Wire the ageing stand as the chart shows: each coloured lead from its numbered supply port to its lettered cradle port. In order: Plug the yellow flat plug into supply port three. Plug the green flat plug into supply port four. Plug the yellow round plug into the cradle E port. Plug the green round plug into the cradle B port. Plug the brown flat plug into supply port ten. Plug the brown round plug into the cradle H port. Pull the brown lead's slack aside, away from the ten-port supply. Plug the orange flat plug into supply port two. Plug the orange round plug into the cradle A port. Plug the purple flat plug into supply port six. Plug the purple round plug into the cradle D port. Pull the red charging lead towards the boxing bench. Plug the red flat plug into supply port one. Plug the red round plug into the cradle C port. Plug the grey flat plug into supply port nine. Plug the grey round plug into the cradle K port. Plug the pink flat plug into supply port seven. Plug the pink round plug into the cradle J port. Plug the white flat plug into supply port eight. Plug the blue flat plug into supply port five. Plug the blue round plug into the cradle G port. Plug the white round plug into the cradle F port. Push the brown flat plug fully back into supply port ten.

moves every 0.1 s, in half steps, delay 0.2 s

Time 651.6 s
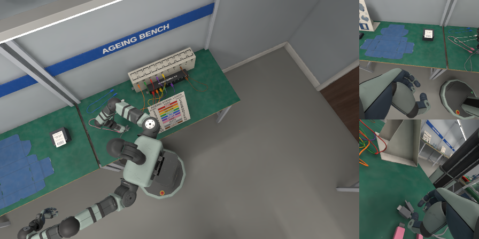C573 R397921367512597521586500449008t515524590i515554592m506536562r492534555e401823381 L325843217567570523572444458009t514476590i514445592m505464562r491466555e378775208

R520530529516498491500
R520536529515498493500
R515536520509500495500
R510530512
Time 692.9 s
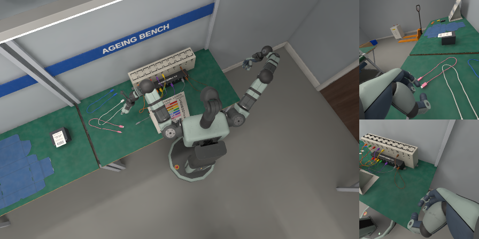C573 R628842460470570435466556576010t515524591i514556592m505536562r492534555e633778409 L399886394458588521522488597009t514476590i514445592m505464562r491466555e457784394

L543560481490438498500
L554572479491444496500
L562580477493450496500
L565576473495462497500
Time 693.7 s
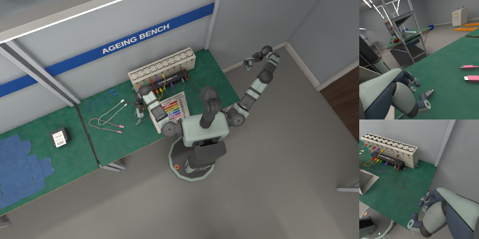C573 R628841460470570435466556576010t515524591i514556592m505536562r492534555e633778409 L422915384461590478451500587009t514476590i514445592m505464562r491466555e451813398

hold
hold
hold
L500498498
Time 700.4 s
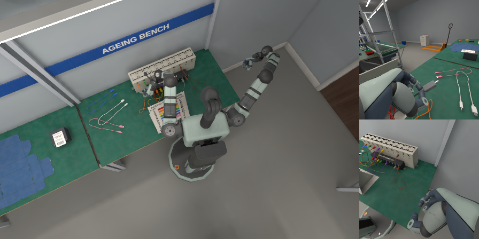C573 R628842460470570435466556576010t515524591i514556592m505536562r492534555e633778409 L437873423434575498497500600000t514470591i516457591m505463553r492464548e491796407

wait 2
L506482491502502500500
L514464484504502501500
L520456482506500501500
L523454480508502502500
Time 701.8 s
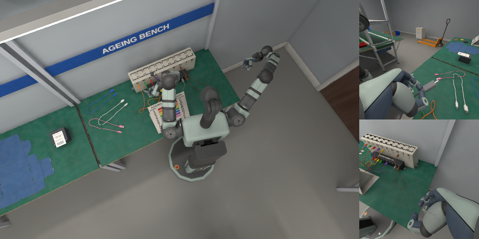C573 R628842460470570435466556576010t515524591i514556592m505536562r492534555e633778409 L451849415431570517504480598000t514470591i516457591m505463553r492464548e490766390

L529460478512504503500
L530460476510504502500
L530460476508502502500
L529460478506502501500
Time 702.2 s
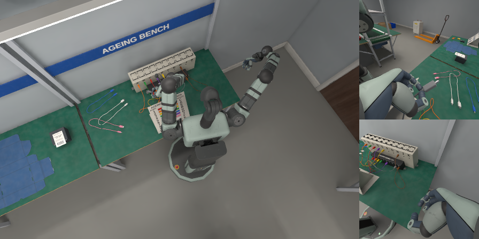C573 R628842460470570435466556576010t515524591i514556592m505536562r492534555e633778409 L458841411429566525508472596000t514470591i516457591m505463553r492464548e491759384

L527464479504502501500
L522472482
L513484488502500500500
hold
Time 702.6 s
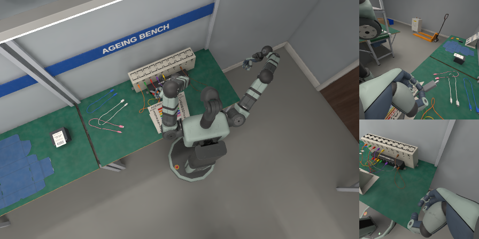C573 R628841460470570435466556576010t515524591i514556592m505536562r492534555e633778409 L464833407429564529510468594000t514470591i516457591m505463553r492464548e493752375

hold
hold
hold
hold
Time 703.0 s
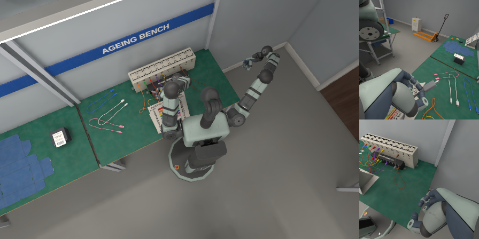C573 R628842460470570435466556576010t515524591i514556592m505536562r492534555e633778409 L465832406429564530510467594000t514470591i516457591m505463553r492464548e494751373

hold
hold
hold
hold
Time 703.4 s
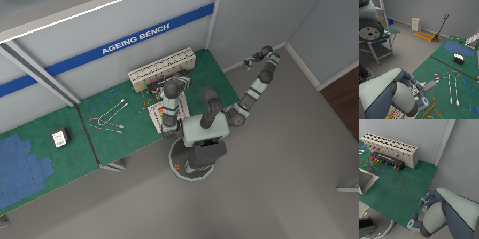C573 R628842460470570435466556576010t515524591i514556592m505536562r492534555e633778409 L466832406429564530510468594000t514470591i516457591m505463553r492464548e494751373

hold
hold
hold
hold
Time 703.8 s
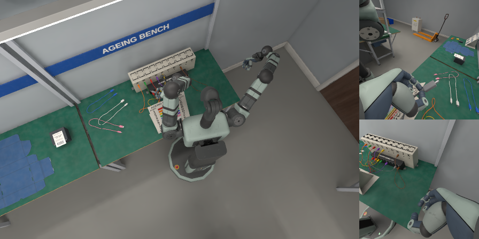C573 R628842460470570435466556576010t515524591i514556592m505536562r492534555e633778409 L465832406429564530510468594000t514470591i516457591m505463553r492464548e494751373

hold
hold
R495498495
hold
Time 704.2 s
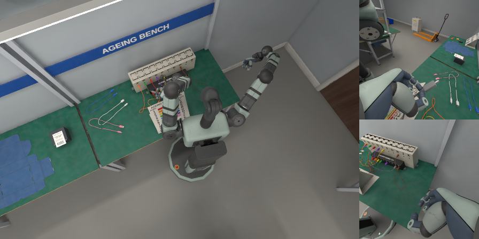C573 R628842460470570435466556576010t515524591i514556592m505536562r492534555e633778409 L465832406429564530510468594000t514470591i516457591m505463553r492464548e494751373

hold
hold
B501499496
B503497486
B507493471
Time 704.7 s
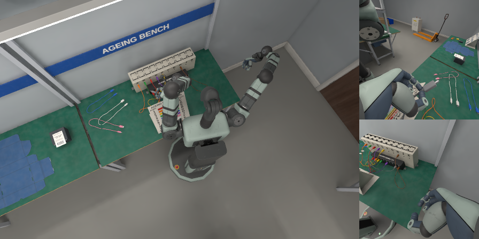C573 R628841460470570435466556576010t515524591i514556592m505536562r492534555e633778409 L466832406429564530510468594000t514470591i516457591m505463553r492464548e495751374

B510489456
B512487444
B514485436
B515483432
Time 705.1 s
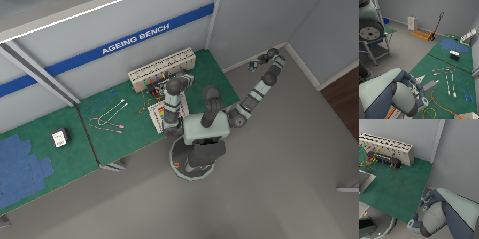C573 R640841456465570438473556578010t515524591i514556592m505536562r492534555e642778405 L474832416432564536518467593000t514470591i516457591m505463553r492464548e501751381

B515483432
R496496494 B514484435
B512486441
B510488451
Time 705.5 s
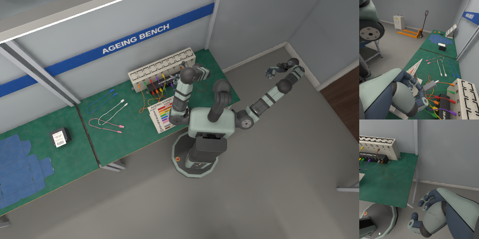C573 R674842440452570448491556583010t515524591i514556592m505536562r492534555e665778387 L504832439442564550539468586000t514470591i516457591m505463553r492464548e523751400

B508492464
B505495480
hold
hold
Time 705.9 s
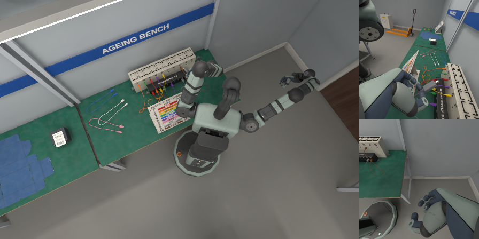C573 R691842427445570454502556583010t515524591i514556592m505536562r492534555e673777378 L522831448449564557549468581000t514470591i516457591m505463553r492464548e533751406

hold
hold
hold
hold
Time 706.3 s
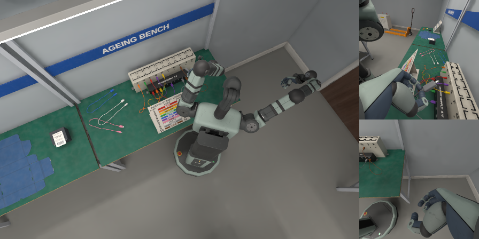C573 R691841426445570455503556583010t515524591i514556592m505536562r492534555e674777378 L522832449449564558550467580000t514470591i516457591m505463553r492464548e534751406

hold
hold
hold
R495498497
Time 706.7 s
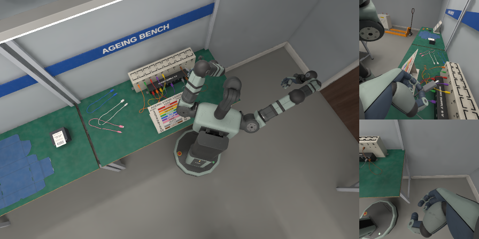C573 R692842426445570455503556583010t515524591i514556592m505536562r492534555e674778377 L523832449449564558550468580000t514470591i516457591m505463553r492464548e534751406

hold
hold
hold
hold
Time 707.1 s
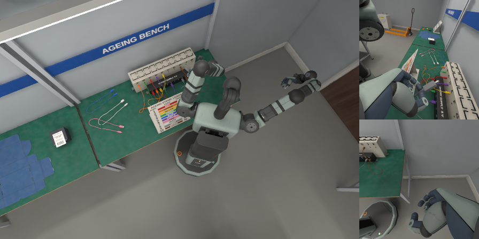C573 R692842426445570455503556583010t515524591i514556592m505536562r492534555e674778378 L523832449449564558550467580000t514470591i516457591m505463553r492464548e534751406

hold
hold
hold
hold
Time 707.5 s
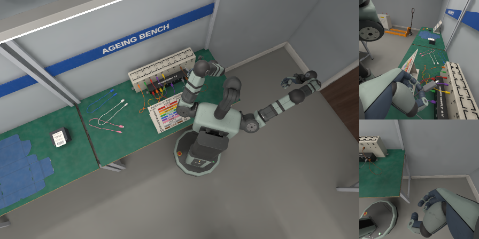C573 R692842426445570455503556583010t515524591i514556592m505536562r492534555e674778378 L523832449449564558550468580000t514470591i516457591m505463553r492464548e534751406

hold
hold
L504514507499506496500
L509532518498512490500
L516552531496518483500
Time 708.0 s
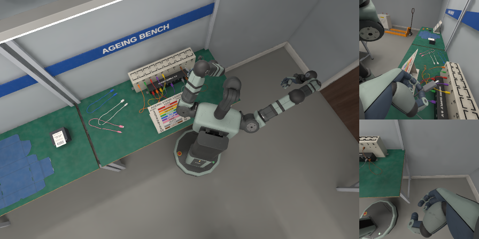C573 R692842426445570455503556583010t515524591i514556592m505536562r492534555e674778378 L523832449449564558550468580000t514470591i516457591m505463553r492464548e534751406

L521568542493524479500
L525580550490528478500t501494497
L528588553490530476500t501493497i501506497
L526590555489532474500t502492496i502507496
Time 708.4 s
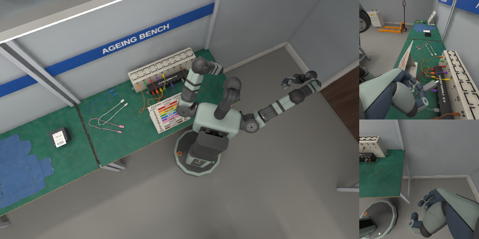C573 R692842426445570455503556583010t515524591i514556592m505536562r492534555e674778378 L527843456465571561557465574000t514470591i516457591m505463553r492464548e532755414

L527590557487530474500t502491495i502508495
L525590558486528477500t502490495i502509495r500500499
L523590558486528479500t502489494i502509494
L521590561487526481500
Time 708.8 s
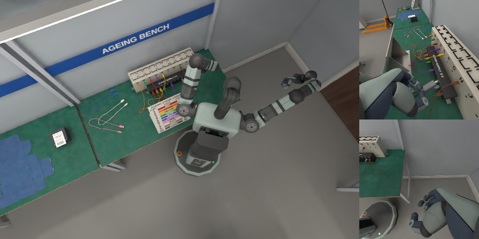C573 R692842426445570455503556583010t515524591i514556592m505536562r492534555e674778378 L534863469492580559565459564000t514470591i516457591m505463553r492464548e529765426

L517590562487524483500
L512584559488518486500
L507574554491514490500
L498556544497510495500
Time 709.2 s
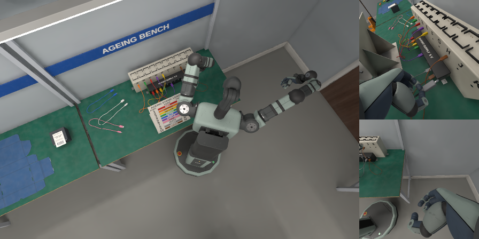C573 R692842426445570455503556583010t515524591i514556592m505536562r492534555e674778377 L540886484516586548571456554000t514470591i516458591m505463553r492464547e529785440

L493536531499506496500
L493516514t502490495i502508495
L497504503t501493497i501505497r500499500
Lt501494498i501504498
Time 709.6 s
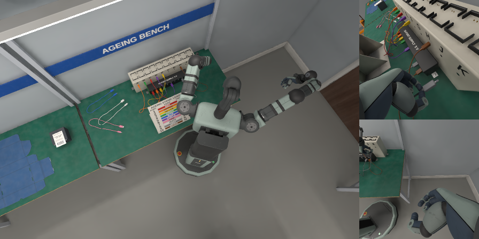C573 R692842426445570455503556583010t515524591i514556592m505536562r492534555e674777377 L540898493522587544573455551000t514470591i516458591m505463553r492464547e530794443

hold
Lr500500501
hold
L498498499
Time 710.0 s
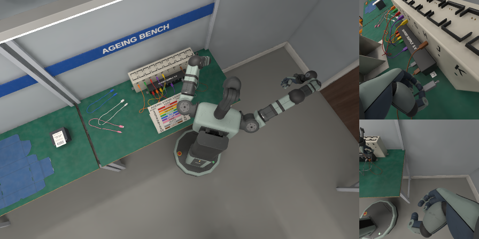C573 R692842426445570455503556583010t515524591i514556592m505536562r492534555e674778377 L540898493522587544573455551000t514470591i516457592m505463553r492463547e530795443

hold
hold
hold
hold
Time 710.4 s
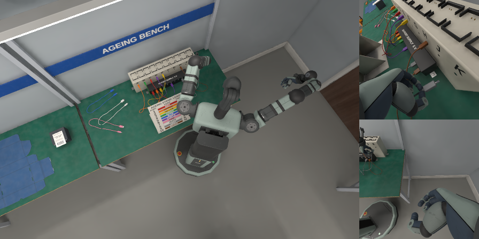C573 R692842426445570455503556583010t515524591i514556592m505536562r492534555e674778377 L541898493522587544573455551000t514470591i516457592m505463553r492463547e530795443

hold
hold
hold
hold
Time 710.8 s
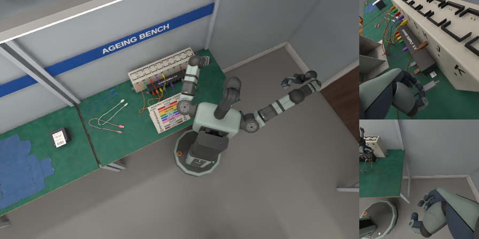C573 R692842426445570455503556583010t515524591i514556592m505536562r492534555e674778377 L541898493522587544573455551000t514470591i516457592m505463553r492463547e530795443

L498498499
hold
hold
hold
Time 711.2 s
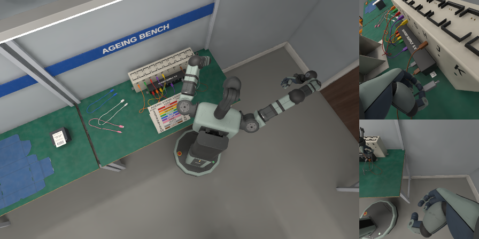C573 R692842426445570455503556583010t515524591i514556592m505536562r492534555e674778377 L541898493522587544573455551000t514470591i516457592m505463553r492463547e530795443

hold
hold
hold
hold
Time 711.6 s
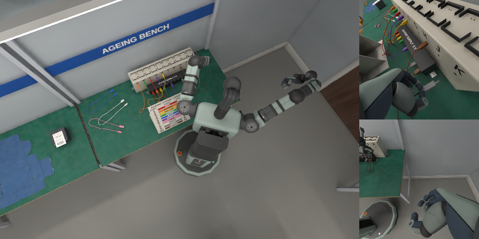C573 R692842426445570455503556583010t515524591i514556592m505536562r492534555e674778377 L541898493522587544573455551000t514470591i516457592m505463553r492463547e530795443

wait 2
L496500507498498500500
L494500518
L493500522498498499500
L493500522498496499500
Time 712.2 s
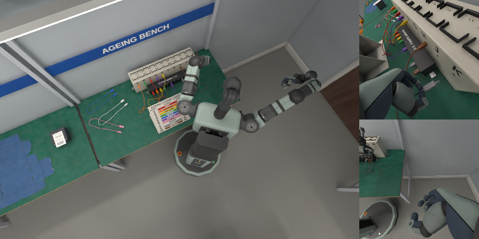C573 R692842426445570455503556583010t515524591i514556592m505536562r492534555e674778377 L540898495522587544573456552000t514470591i516457592m505463553r492463547e531795443

L491500521498498500500
L488500519
L491498515
L492498508
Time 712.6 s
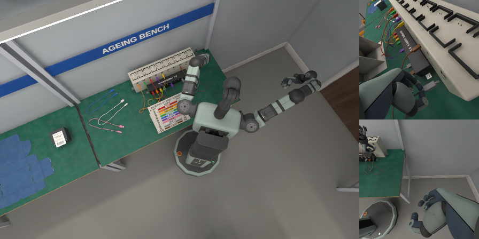C573 R692842426445570455503556583010t515524591i514556592m505536562r492534555e674778377 L539898500521588543572457554000t514470591i516457592m505463553r492463548e532799444

L492498508
L490498509
L488498511i501506497
L485498516t502493496i501507496
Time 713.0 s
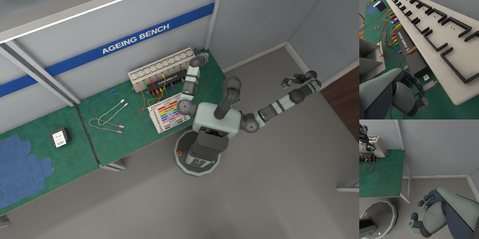C573 R692842426445570455503556583010t515524591i514556592m505536562r492534555e674777377 L538898503521588542572457554000t514470591i516457592m505463553r492463547e532801444

L482496521t503492496i501508495
L482494525t502491495i500509494r500500499
L485496522t502490495
L489498515t503489494i502510493
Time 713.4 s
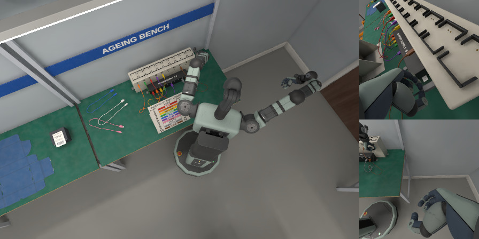C573 R692842425445570455503556583010t515524591i514556592m505536562r492534555e674778377 L536898504521588542572457554000t513470591i516457592m505463553r492463547e532803444

L491496506
L496498499
L500498494
L503498489
